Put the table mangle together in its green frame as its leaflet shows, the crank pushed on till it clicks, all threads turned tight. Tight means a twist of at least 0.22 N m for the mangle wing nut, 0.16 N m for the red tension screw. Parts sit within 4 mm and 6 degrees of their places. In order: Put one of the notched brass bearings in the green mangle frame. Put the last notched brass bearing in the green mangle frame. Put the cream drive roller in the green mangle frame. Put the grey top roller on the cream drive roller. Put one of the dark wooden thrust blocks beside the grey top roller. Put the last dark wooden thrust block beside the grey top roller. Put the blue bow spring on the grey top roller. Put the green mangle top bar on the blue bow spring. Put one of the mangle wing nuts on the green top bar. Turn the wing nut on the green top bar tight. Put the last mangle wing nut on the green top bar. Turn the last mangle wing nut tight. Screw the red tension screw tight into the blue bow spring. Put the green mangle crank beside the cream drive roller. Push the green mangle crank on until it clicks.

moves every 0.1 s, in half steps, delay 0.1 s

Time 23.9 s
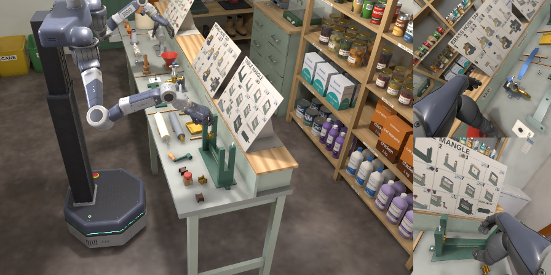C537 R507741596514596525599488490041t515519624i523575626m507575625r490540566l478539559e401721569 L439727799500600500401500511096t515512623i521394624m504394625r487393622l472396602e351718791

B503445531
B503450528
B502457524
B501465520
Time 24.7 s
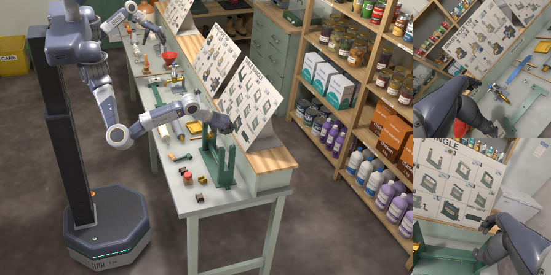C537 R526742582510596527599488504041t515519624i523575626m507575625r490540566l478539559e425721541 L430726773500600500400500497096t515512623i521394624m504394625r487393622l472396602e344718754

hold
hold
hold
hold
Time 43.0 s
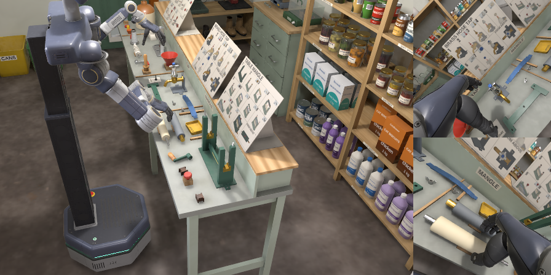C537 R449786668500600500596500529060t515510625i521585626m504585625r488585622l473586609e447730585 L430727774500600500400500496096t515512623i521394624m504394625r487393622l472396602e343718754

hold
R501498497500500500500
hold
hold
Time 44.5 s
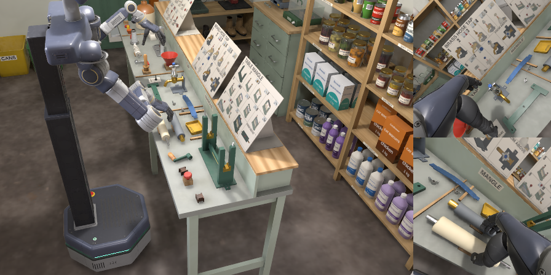C537 R449788669500600500595500530060t515510625i521585626m504585625r488585622l473586609e446730585 L430727774500600500400500496096t515512623i521394624m504394625r487393622l472396602e343718754

R497546499e492508503
R499538496e495504504
R499528496
R497514499
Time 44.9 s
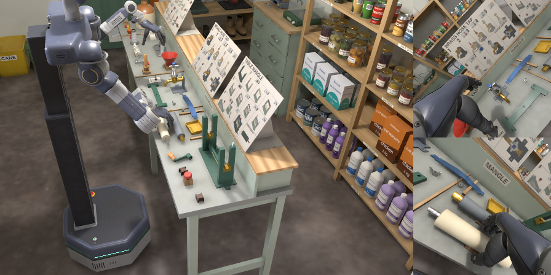C537 R449798669500600500595500530060t515510625i521585626m504585625r488585622l473586609e444732586 L430727774500600500400500496096t515512623i521394624m504394625r487393622l472396602e343718754

hold
hold
Rt500503500i500497500m500496500r500496500l500496500
Rt500511500i500489500m500488500r500488500l500488500
Rt500511500m500488500r500488500l500488500
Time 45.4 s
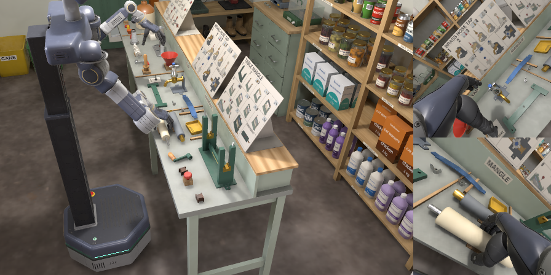C537 R449800669500600500595500530059t515510625i521584626m504584625r488584622l473585609e444733586 L430727774500600500400500496096t515512623i521394624m504394625r487393622l472396602e343718754

Rt500511500i500489500m500489500r500490500l500491500
Rt500503500m500500499r500500499
Rt501506499i500496499m500498499r500498499l500497500
Rt502520495i500491497m500495498r500497499
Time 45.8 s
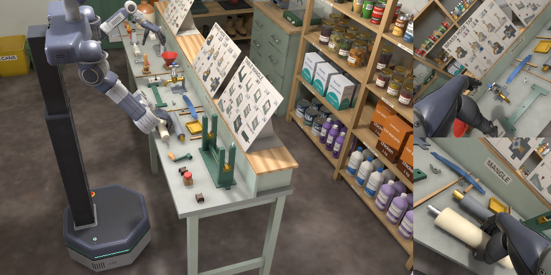C537 R449800669500600500595500530041t515518625i521573626m504574625r488574622l473572609e444733586 L430727774500600500400500496096t515512623i521394624m504394625r487393622l472396602e343718754

Rt503533490i500484496m500491498
Rt503534488i500482495m500490497r500496499l500498500
Rt503535488i499480495m500488497r500495499
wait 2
Rt503532489i500481495m501489497
R499494496t502528492i500484497m501490498r500496500
R501474496t502526493i500485497m501491498
R504446494t501525494
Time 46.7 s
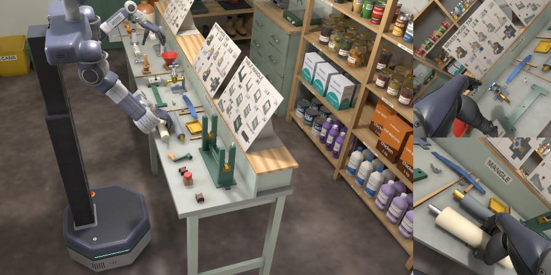C537 R449800669500600500595500530038t515520624i521573625m504573625r487574621l473571609e444733586 L430727774500600500400500496096t515512623i521394624m504394625r487393622l472396602e343718754

R519422481t500523494i500486497m500492498e524474477
R532408465t499521495i500488497m500493498e530462460
R546400454t499519495i499490497m500494498e528456448
R550398449t499519496i499490498e524450443
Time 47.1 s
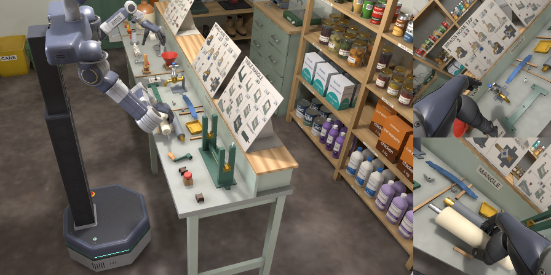C537 R453786665500600500595500530038t516519625i521572626m504573626r487573622l473570609e448728580 L430727774500600500400500496096t515512623i521394624m504394625r487393622l472396602e343718754

R553398445t499521495i500489498l500499500e521446440
R553398445t500527493i500486497m500492498r501496499e516446442
R553400445t500528492i500485496e511446441
R555402445l500499500e505444443
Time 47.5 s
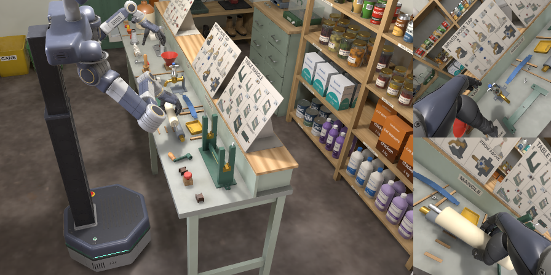C537 R465764654500600500595500530038t516519624i521572626m504572626r487573622l473570609e452717567 L430727774500600500400500496096t515512623i521394624m504394625r487393622l472396602e343718754

R556404442t499527493r500497499e499446443
R557406440e494448447
R559410437e490448446
R564414435t499525493i500487497m501493498e484450448
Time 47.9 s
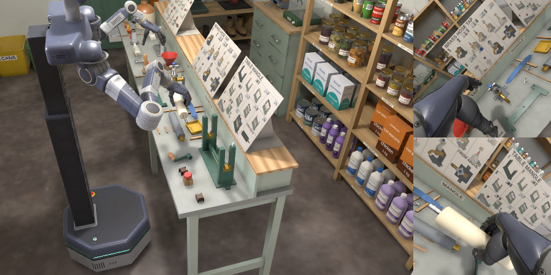C537 R477743641500600500595500530038t515519625i521572625m504572626r488573621l473570609e452705555 L430727774500600500400500496096t515512623i521394624m504394625r487393622l472396602e343718754

R567420432e479458452
R570428429t499524494i500488497r500498500e478460457
R575442425e475472460
R580458421e476482468
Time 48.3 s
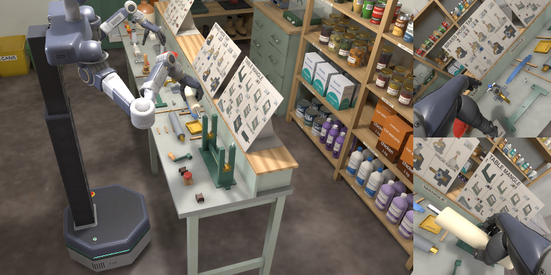C537 R492727626500600500595500530038t515519625i521572625m504572626r488573621l473570609e447695544 L430727774500600500400500496096t515512623i521394624m504394625r487393622l472396602e343718754

R582486418e477498476
R580516419e476512481
R570550427e476526487
R559572439e482534496
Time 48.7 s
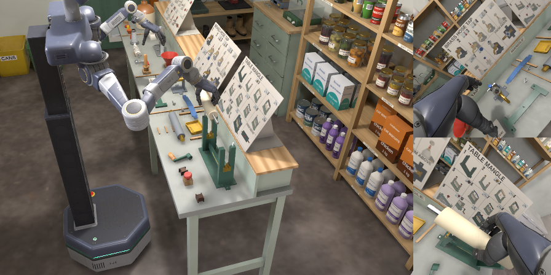C537 R511724609499600500595500530038t515519625i521572625m504572626r487573622l473570609e442694538 L430727774500600500400500496096t515512623i521394624m504394625r487393622l472396602e343718754

R542576456e486538503
R529566469e489536506
R518550479e494526506
R511530488e497514503
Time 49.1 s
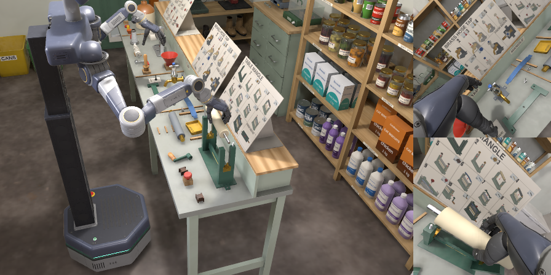C537 R522740598499600500595501530038t515519625i521572625m504572626r487573622l473570609e438702538 L430727774500600500400500496096t515512623i521394624m504394625r487393622l472396602e343718754

R502512495e499506503
Re501502502
hold
hold
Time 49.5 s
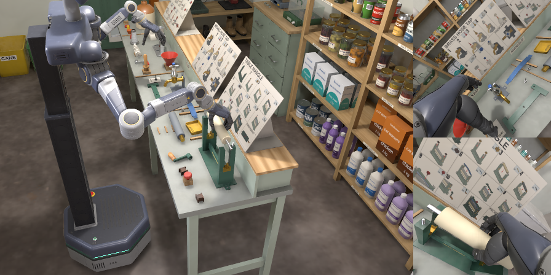C537 R523745596500600500595500530038t515519625i521572625m504572626r487573622l473570609e437704539 L430727774500600500400500496096t515512623i521394624m504394625r487393622l472396602e343718754

hold
hold
R496494501
R495492504
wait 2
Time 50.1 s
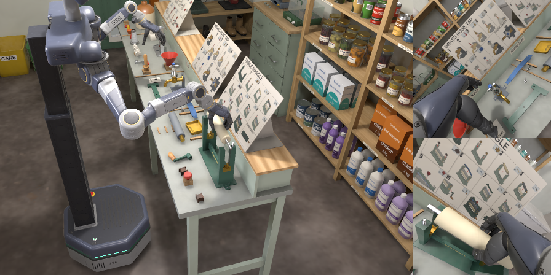C537 R523745597500600500595500530038t515519625i521572625m504572626r487573622l473570609e438704539 L430727774500600500400500496096t515512623i521394624m504394625r487393622l472396602e343718754

hold
R497510499
R496524501497500499500t500525494i499488498m500493498r501497499l501498500
R496528501
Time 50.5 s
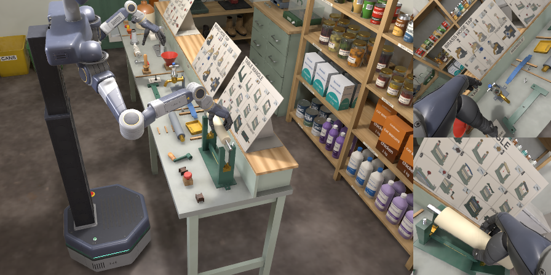C537 R523747597500600500595500530038t515519625i521572625m504572626r487573622l473570609e437705539 L430727774500600500400500496096t515512623i521394624m504394625r487393622l472396602e343718754

R496524501
R497522499t500524494l500499500e499508503
R497524499t500522494i500489497r500498500e499508503
R496538499t500521495m500494498e496516506
